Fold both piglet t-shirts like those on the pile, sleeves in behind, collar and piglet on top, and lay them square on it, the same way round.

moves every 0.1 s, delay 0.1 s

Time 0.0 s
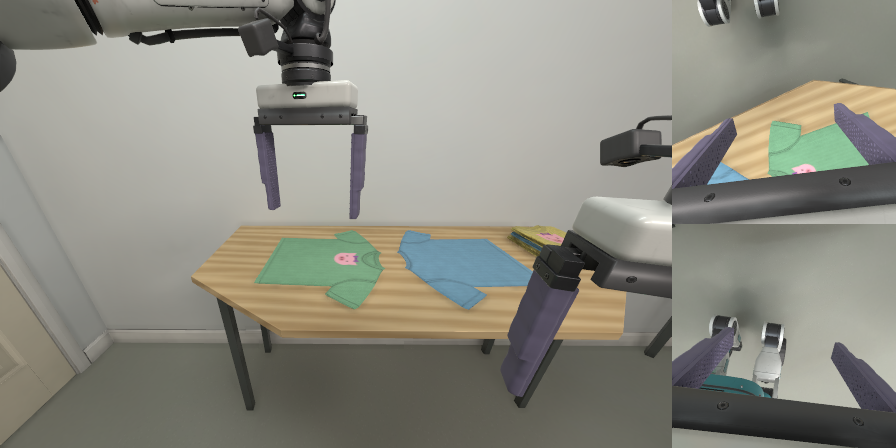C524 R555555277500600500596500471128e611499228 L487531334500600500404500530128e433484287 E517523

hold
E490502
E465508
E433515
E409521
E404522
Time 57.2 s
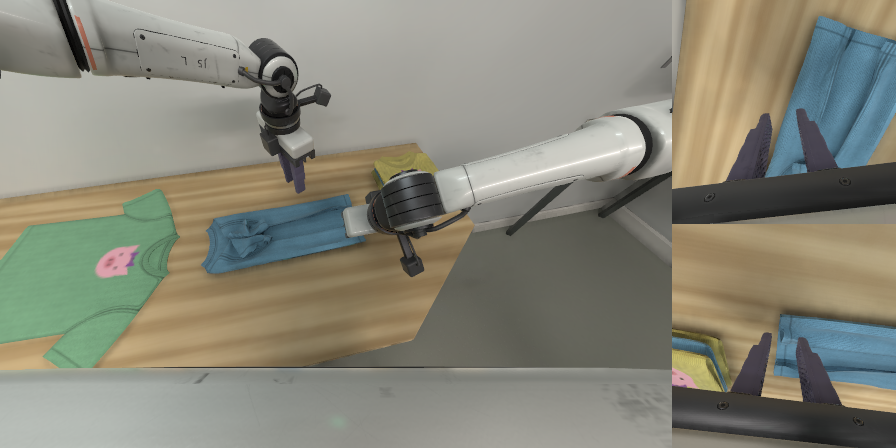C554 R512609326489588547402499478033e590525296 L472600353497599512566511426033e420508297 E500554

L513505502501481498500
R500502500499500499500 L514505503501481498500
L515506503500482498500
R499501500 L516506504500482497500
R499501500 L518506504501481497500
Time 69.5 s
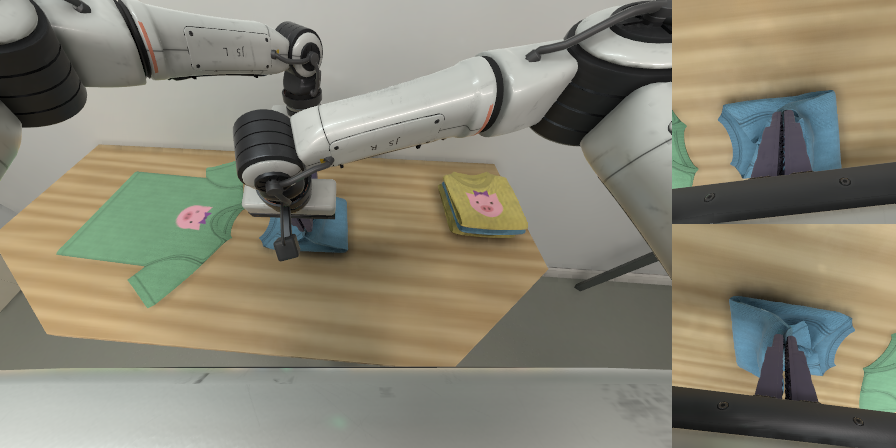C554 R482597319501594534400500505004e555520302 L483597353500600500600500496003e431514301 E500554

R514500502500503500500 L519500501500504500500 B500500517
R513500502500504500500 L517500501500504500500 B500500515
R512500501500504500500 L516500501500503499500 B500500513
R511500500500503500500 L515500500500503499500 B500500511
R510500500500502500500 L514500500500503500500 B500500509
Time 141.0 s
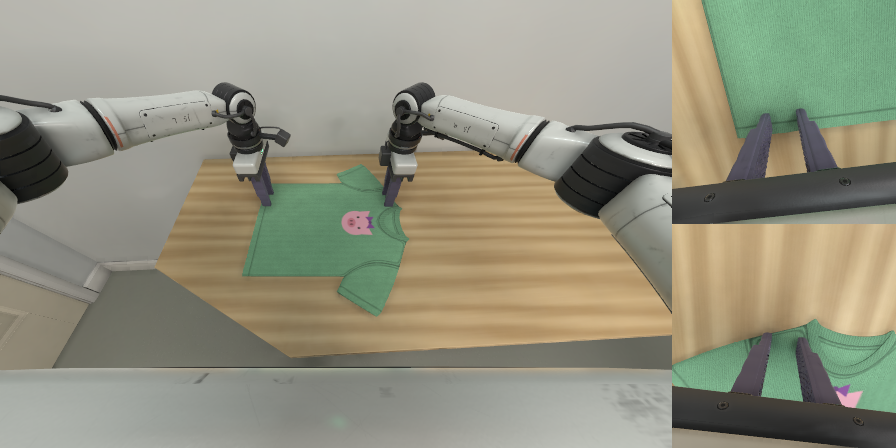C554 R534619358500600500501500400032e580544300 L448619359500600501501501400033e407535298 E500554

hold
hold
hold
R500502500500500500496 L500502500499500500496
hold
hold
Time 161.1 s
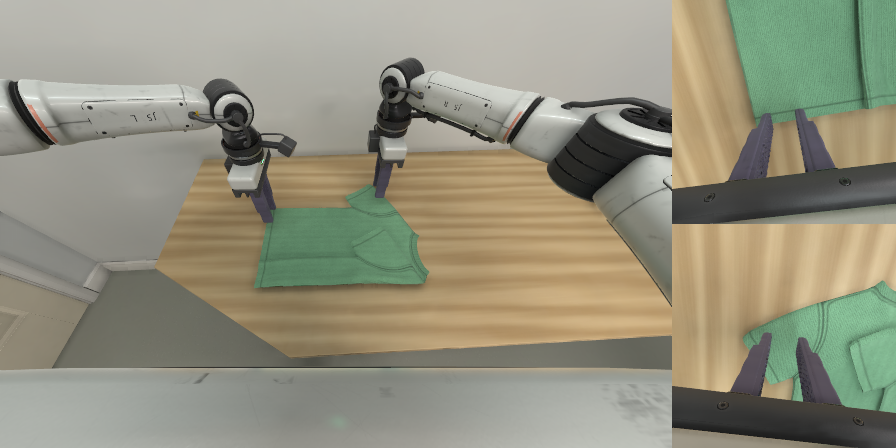C554 R525610360500600499501499400033e574539302 L455611339500600499500499400030e397526292 E500554

R493510524 L500509518
R497504510 L500504508
hold
hold
R500506499 L499505499
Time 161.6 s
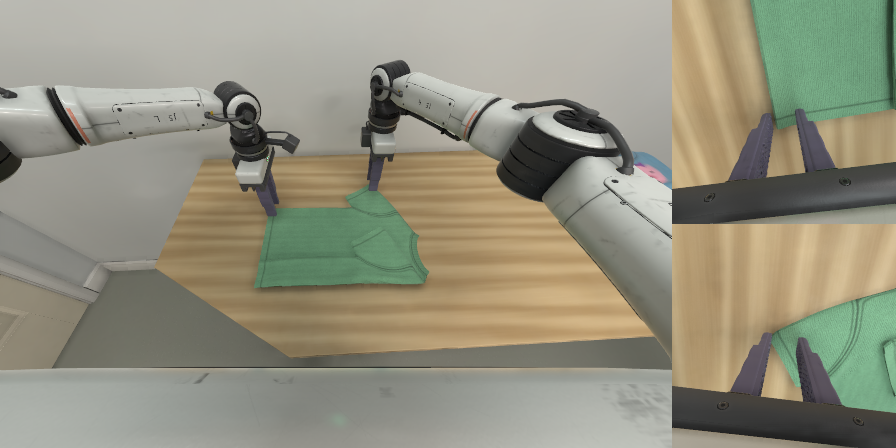C554 R523613368500600499501499400033e559540303 L455614345500600500500500400030e402529295 E500554

R500511497 L498510498
R500511497 L499511498
R500509498 L499508499
R500507499 L500506499
R500505499 L500505500
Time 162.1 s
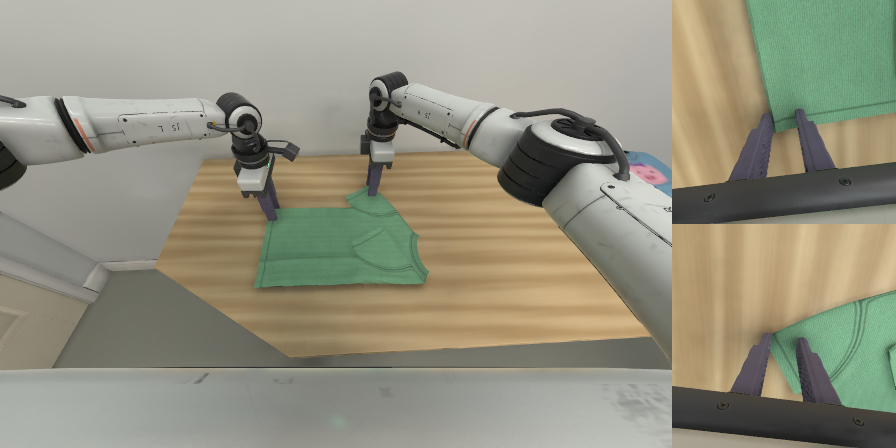C554 R523618367500600500501500400033e561542303 L454618344500600500500500400030e401531295 E500554

R500503500 L500504500
R500503500 L500503500
hold
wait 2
R500502499500500500497 L500502499500500500497
R500502498500500500492 L500502498500500500492
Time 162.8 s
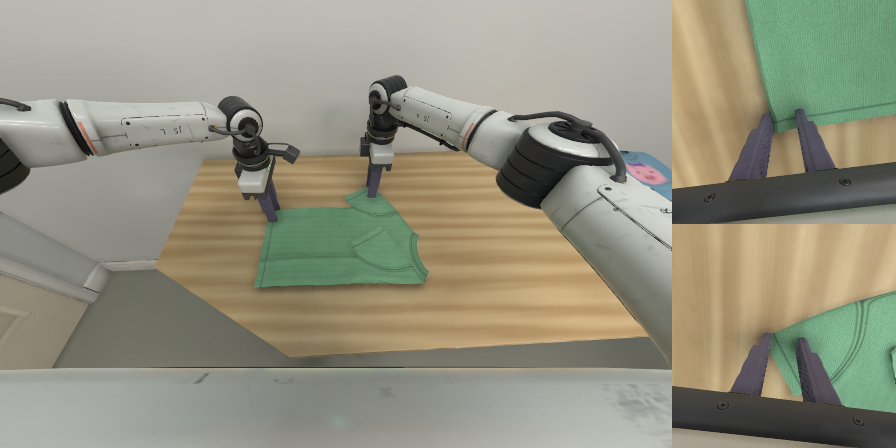C554 R522619367500600500501500400033e561543303 L454619344500600500500500400030e401532295 E500554

R500502497 L500502497
R500502497500500500490 L500502497500500500490
R500502497500500500490 L500502498
R500502497500500500493 L500503498500500500495
R500502497 L500503497
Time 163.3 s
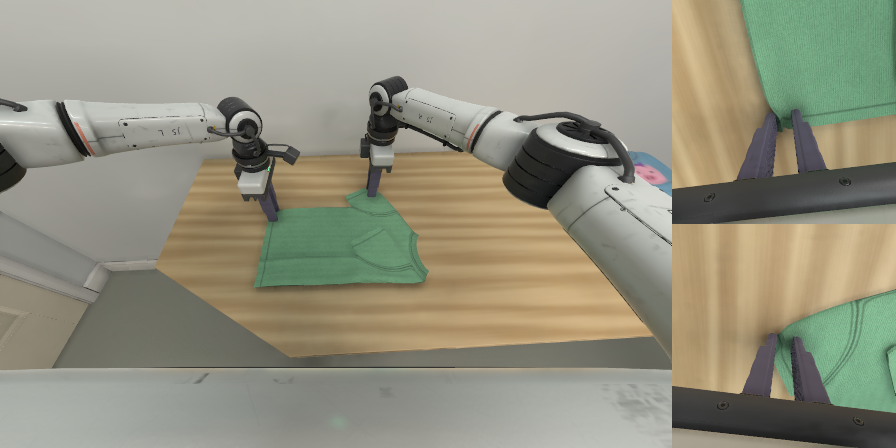C554 R522619366500600501501501400019e563543303 L455619344500600500500500400020e401531295 E500554

R500502497499500500496 L499502497500500500496
R500502497 L499502496
R500502497500500500497 L499503497499499500497
R500502497 L500503497
R500502497 L500502497
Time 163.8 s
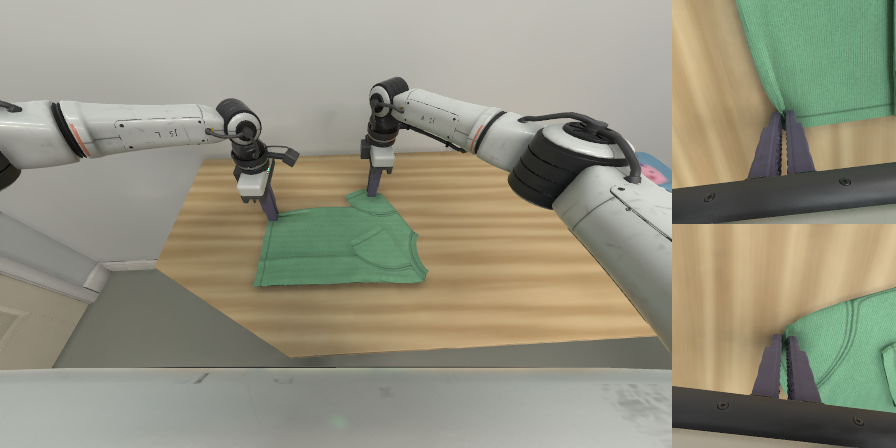C554 R523619364500600501501501400008e565543303 L455619342500600500501500400007e400531294 E500554

R500502498499500500500
hold
hold
R500502499500500500495 L499503499500500500495
hold
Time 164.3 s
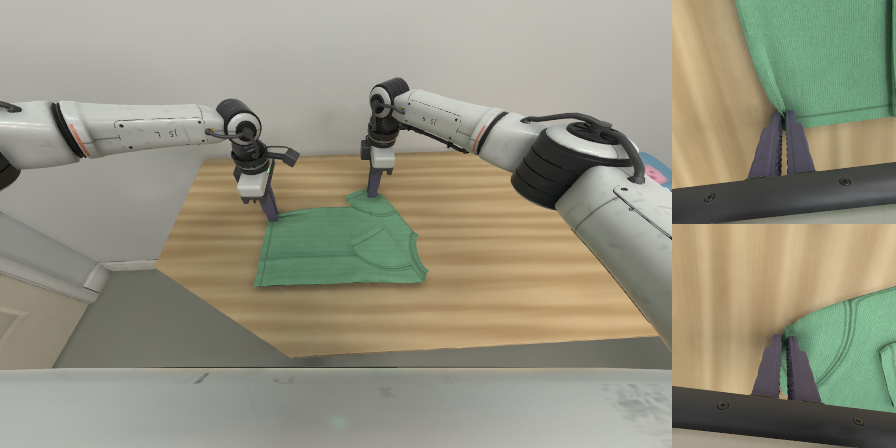C554 R523619364500600500501500400008e566543303 L455619342500600500501500400007e400531294 E500554

hold
hold
hold
hold
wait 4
R500495496501500500500 L499500498502500501500
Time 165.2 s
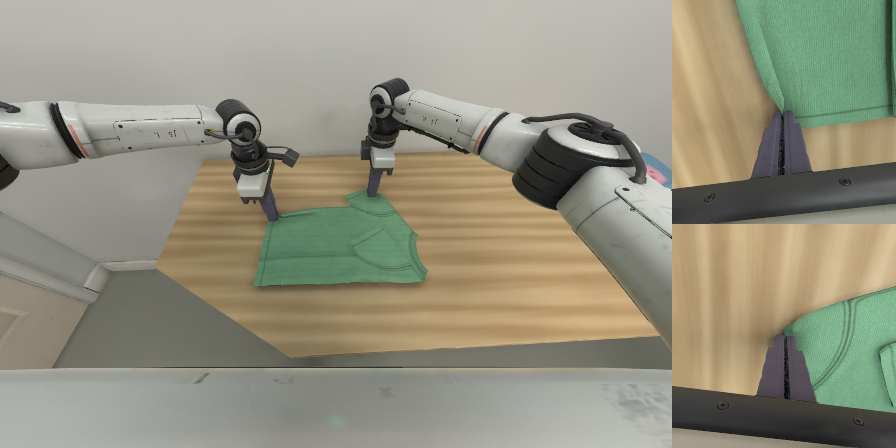C554 R523619364500600501501501400002e566543303 L455619342501600501501501400003e400531294 E500554

R500487492503500500500 L499497497505500501500
R500482490505500500500 L500495496506500500500
R500483489505500500500 L500494496506500500500
R500485489504500500500 L499495496506500500500
R500487489504500500500 L500496496506500500500
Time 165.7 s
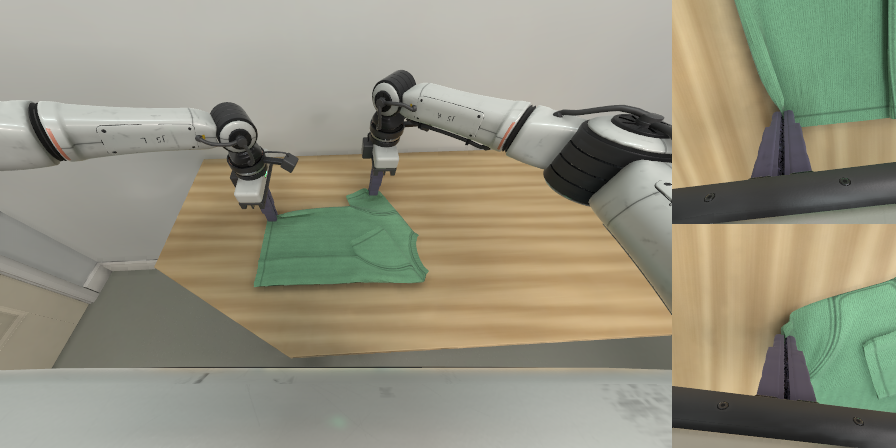C554 R523612359500600507501507400002e575540301 L454617340500600509501509400003e396529292 E500554

R500488487505500500500 L500496496506500500500
R500488486505500500500 L500497496505501500500e495492496
R500488485505500500500 L500497495505500500500e495493496
R501490484506500500500 L500498495506500500500
R501493483506500500500 L500498495506500500500
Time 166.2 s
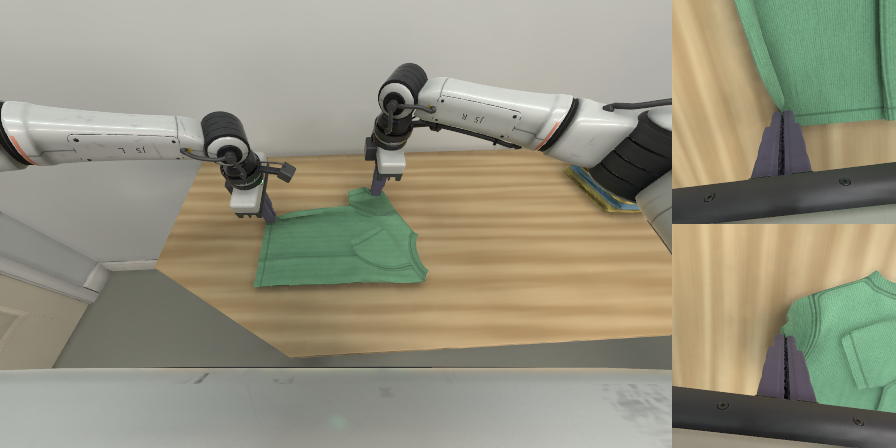C554 R523605352500599517501517401002e585536298 L454615338500598520501520402003e392526289 E500554

R501495483505500500500 L500499495506500500500
R500498484505500500500 L500500495506500500500
R500500483506500500500 L500500496506500500500
R501501482506500500500 L500500496506500500500
R501502482505500500500 L500500496506500500500
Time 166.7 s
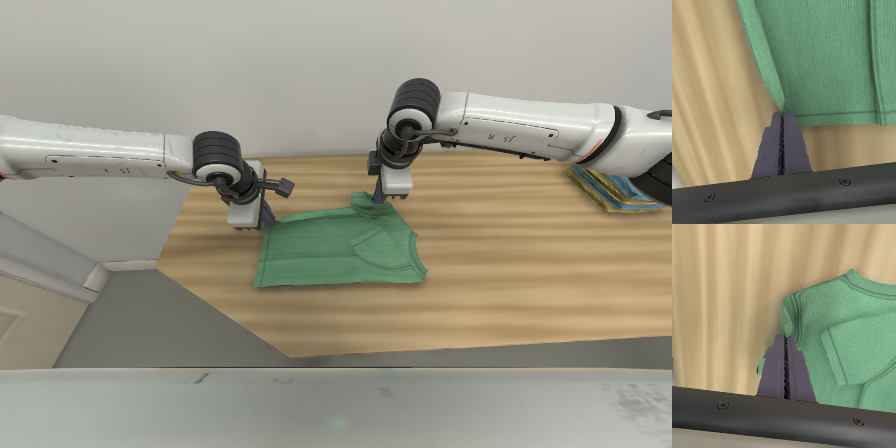C554 R523603343500596529501529404002e593535295 L454614335500595531501531405003e389526287 E500554

R501503482505500500500 L500501496506500500500
R500503482505500500500 L500501496506500500500
R500504483505500500500 L500500496505500500500
R500505483505500500500e505501497 L500500496504500500500
R501507484504500500500e502502498 L500501496503500500500
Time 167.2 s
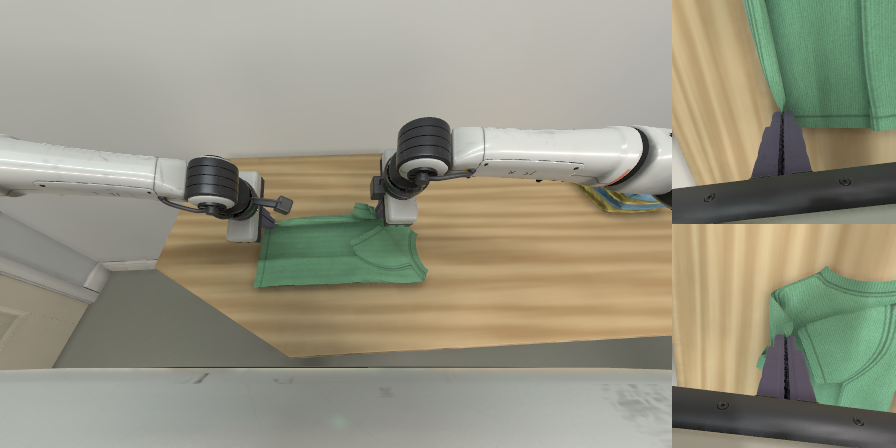C554 R523604333499592539501539408002e597537292 L455615333500591541501541409003e387528285 E500554

R500509484504500500500e503506498 L500502496503500500500
R500511484504500500500e500507499 L500502496503500500500
R500510486504500500500 L500502497503500500500
R501507491
R500502497501500500500 L500500499
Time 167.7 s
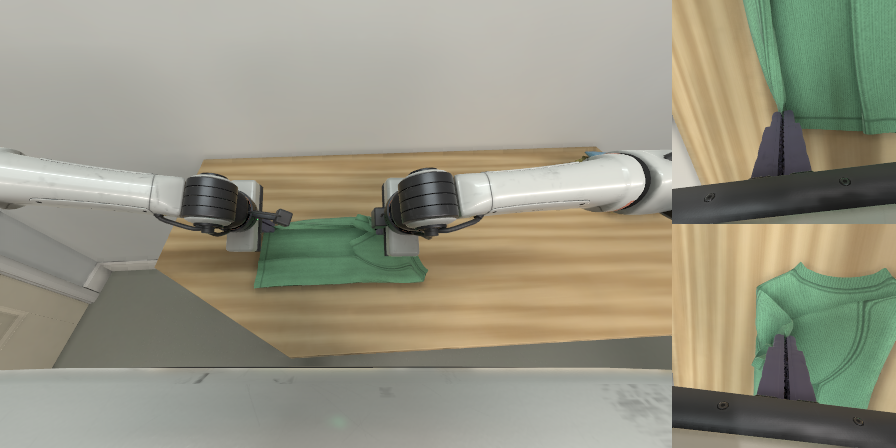C554 R523609324499589546501546411002e598539292 L455615331500588547501547412003e386529284 E500554

hold
hold
hold
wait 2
R501498493499500500500 L500500499
R501497487498500500500 L500500498
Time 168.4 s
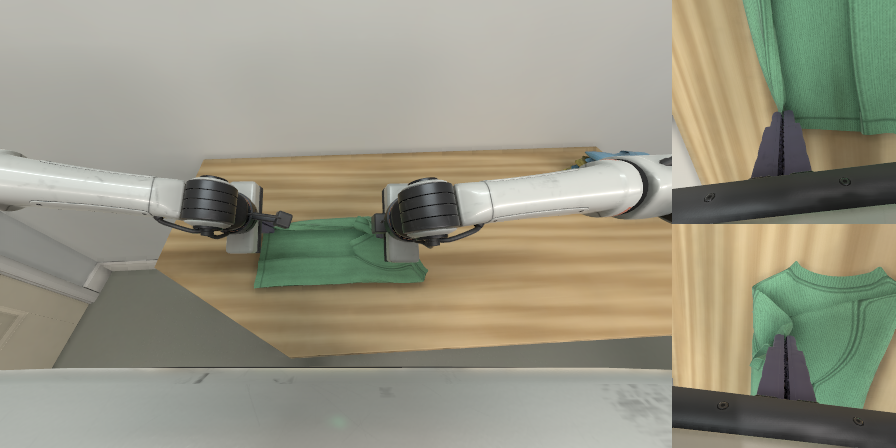C554 R523610324499588547501547412002e598540291 L455615331500588547501547412003e386529284 E500554

R501497485498500500500 L499500497
R501498486498501500500 L499501497
R501500488497501500500 L500501498
R500503489497500500500 L501500498
R500505490497500500500 L501500498
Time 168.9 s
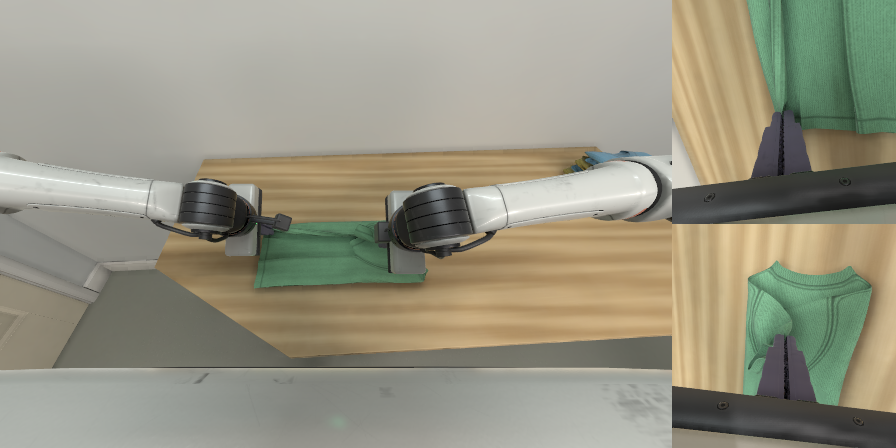C554 R524609316499590543500543410002e599540291 L454616329500588547501547412003e385530284 E500554

R501507490497500499500 L500501498
R501508491497500499500 L500501498
R500509492497500500500 L500501498
R500507495
hold
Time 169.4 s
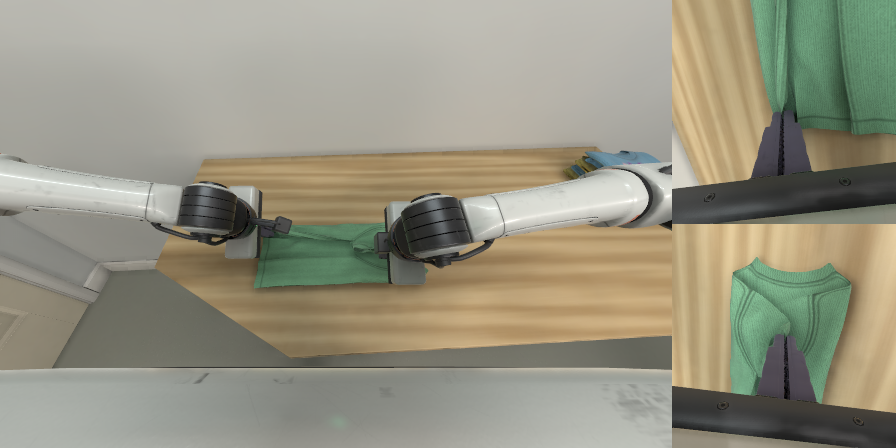C554 R524613311500593538501538407002e599542291 L455616328500588547501547412003e385530284 E500554

hold
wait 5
R500503498498500500500 L500500499498500501500
R500505496496500500510 L500500499496500500510
R500504497495500500500 L500500500495500500500
R500502498495500500516 L499500499494500500516
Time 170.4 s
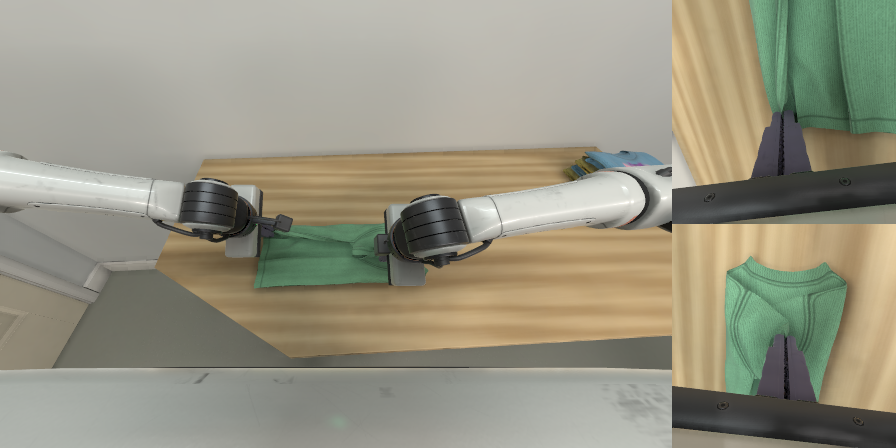C554 R524614310500593536501536407002e599542291 L455616328500589545501545411003e386529284 E500554

R500501498495500500500 L500500498493500500500
R500501498494500500506 L500500498492500500506
R500500497493500500500 L500500498491500500500
R500500496493500500506 L500500496491500500505e505493503
R500500495493500500500 L500500495492500500500
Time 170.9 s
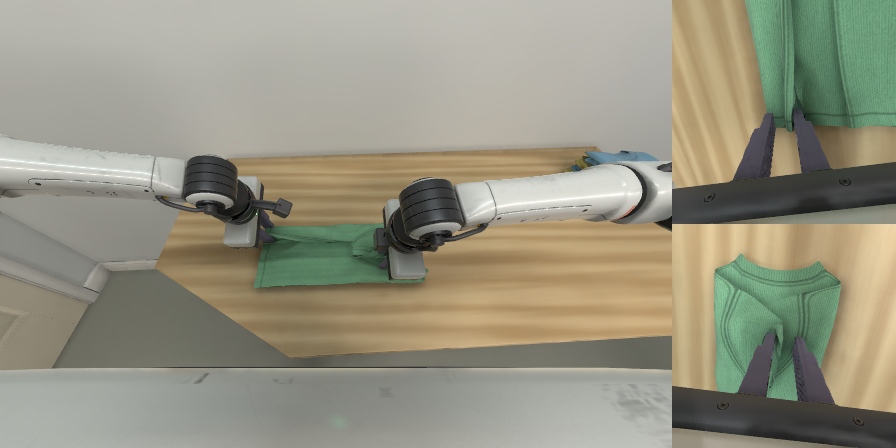C554 R524615309500597524501524403024e599542291 L454616327500595531501531405025e387527285 E500554

R500500495493500500500 L500500495492500500500
R500501493493500500500 L501500493491500500500
R500502490493500500500 L501501490490500500500
R500501488492500500500 L500502488490500500500
R500501487492500500500e500499500 L500502487490500500500
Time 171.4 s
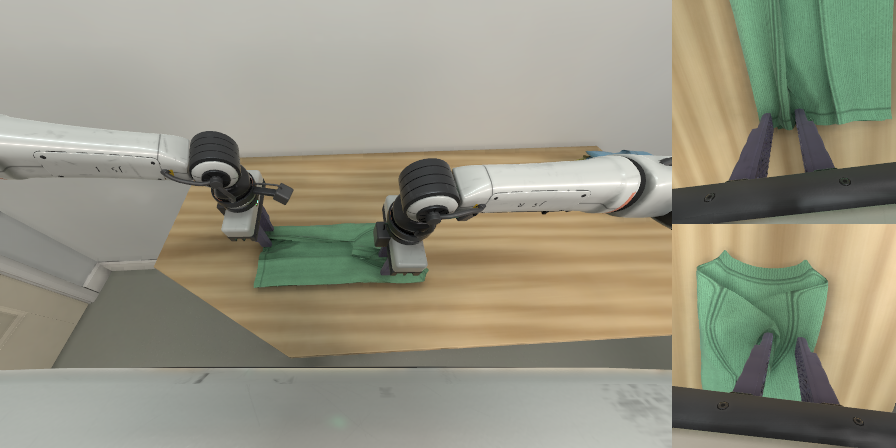C554 R524615305500599511501511401030e599542291 L455616323500599514501514401030e389525286 E500554

R500500486494500500500e500498500 L500501486493500500500
R500500485497500500500e500498500 L500500485495500500500
R500499486498500500500e500499500 L500499484496500500500
R500499490498500500500e502502499 L500498486497500500500
R501499495e501501499 L499498492
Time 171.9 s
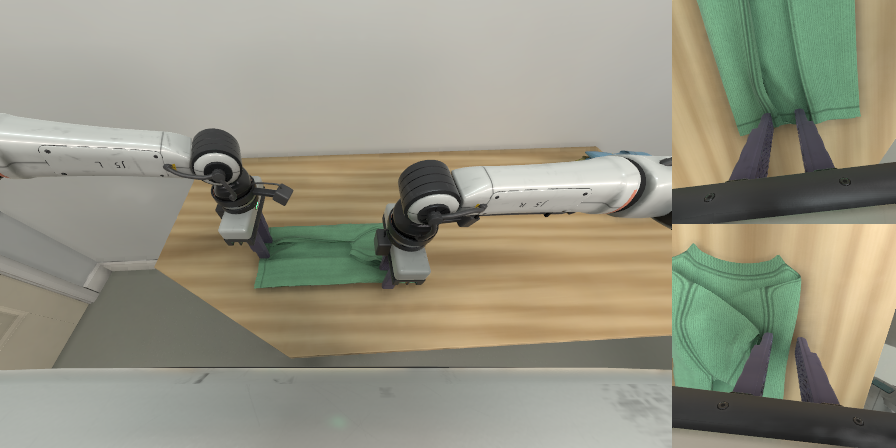C554 R524615297500600501501501400030e599541291 L455616315500600502501502400030e389526287 E500554

L500499497
R500500499
hold
hold
R499497500500495500500 L500498495501494500500
R497494501500490500500 L500495490502488499500
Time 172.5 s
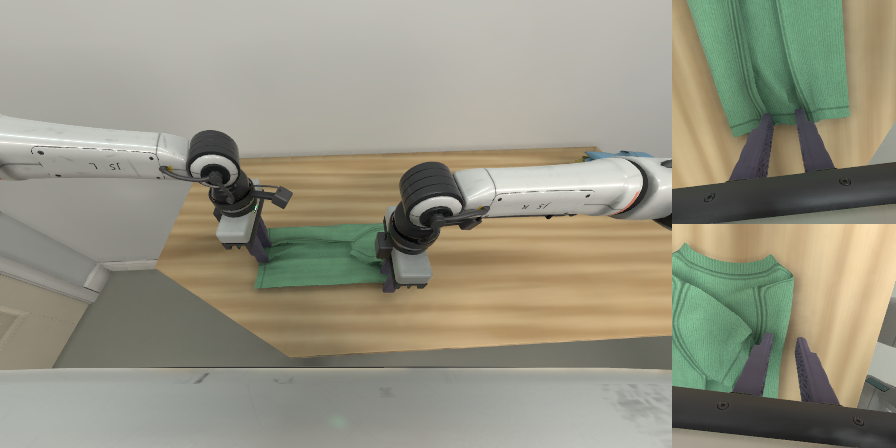C554 R524615296500600500501500400030e599542291 L455616313500600500501500400030e388526286 E500554

R495490501500488500500 L499491489502486499500
R494487502500489500500 L499489490502486500500
R492483503500489500500 L499487490502486500500
R491480505500489500500 L498484491502486499503
R489478507500489500500 L498482493502486499500
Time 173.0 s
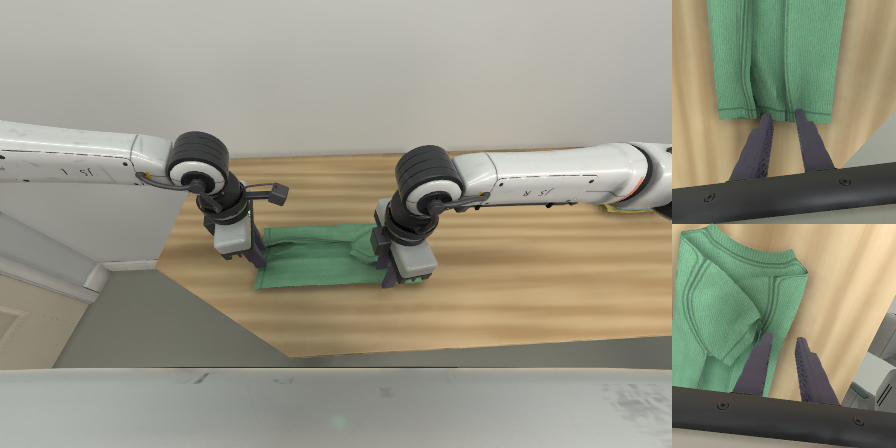C554 R521609296500600500521500402030e597538293 L454611308500600504526504403030e385524283 E500554

R489477508500489500500 L499482494502487500500
R494486505 L499489496501492500500
R498495502500498500500 L500497498500497500500
L500500500
hold
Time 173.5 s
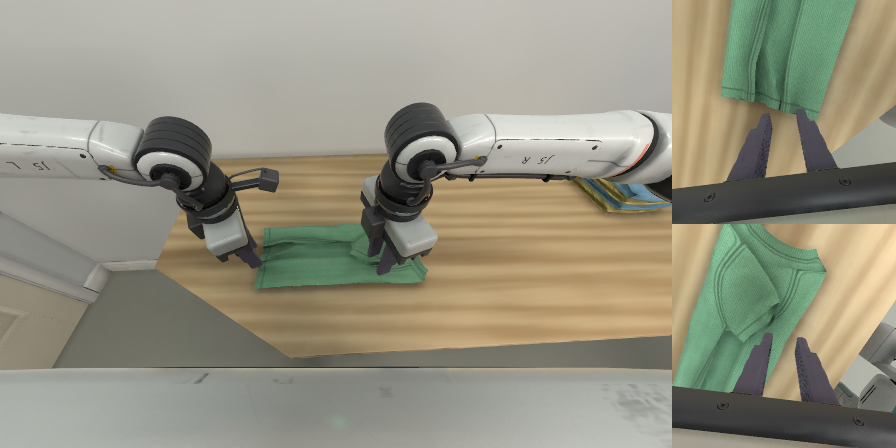C554 R518600299500600500535500406030e593534295 L454604305500600507543507410033e383521281 E500554

hold
hold
B500500505
B500500519
B500500536
R498500500 B500500550
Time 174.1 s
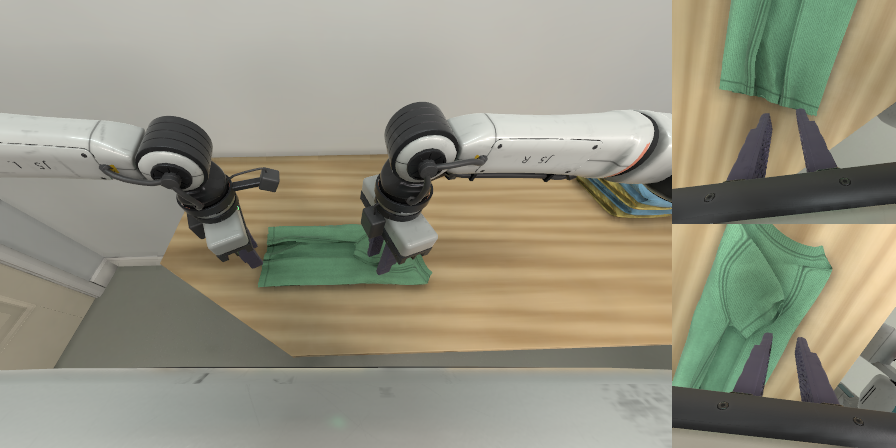C554 R517600299500600500535500406030e592534295 L454604305500600507543507410033e383521281 E500554

L499500500 B500500554
B500500549
B500500536
R501500500 B500500518
L501500500
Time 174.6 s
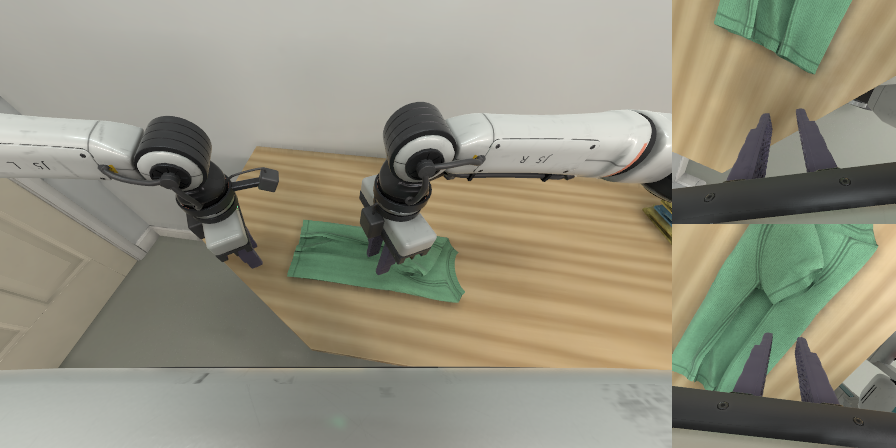C554 R517600299500600500535500406030e593534295 L454604305500600507543507410033e383521281 E500554

hold
R501500500
L500500500
hold
hold
R501500515499494501500 L505501499503494498500
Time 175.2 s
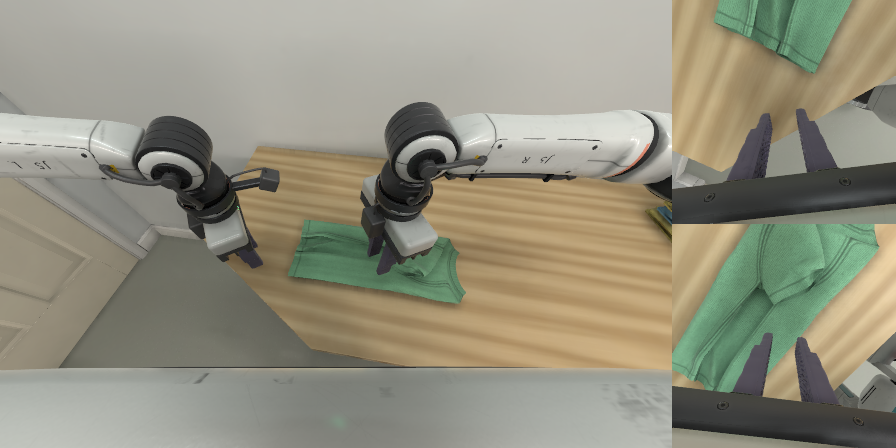C554 R518600299500600500535500406030e593534295 L454604305500600507543507410033e383521281 E500554

R501501529497488501500 L510501498505487496500
R500502533497486501500 L512502498506485495500
R498502532497486501503 L511502498506485495500
R497502530498487502500 L511502498506485495500
R495502529498487502500 L511502499507486495500
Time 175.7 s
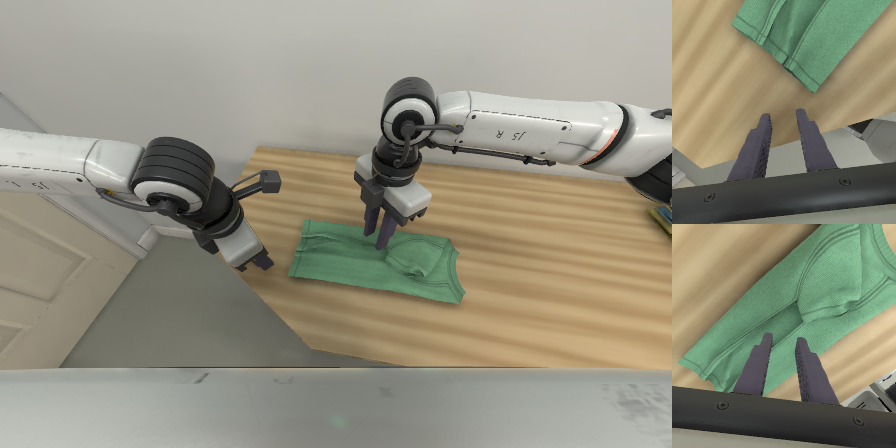C554 R517601313499600495553497415030e591535296 L458605304504599516561510422033e383522281 E500554

R493502525498486501500 L510502499507486495500
R492503521498486501500 L509503498506485495500
R490503516498486501500 L509503498506485495500
R489503512498486502500 L509502499506486495500e509504508
R487504509499488502500 L508502499504488495500e509502507
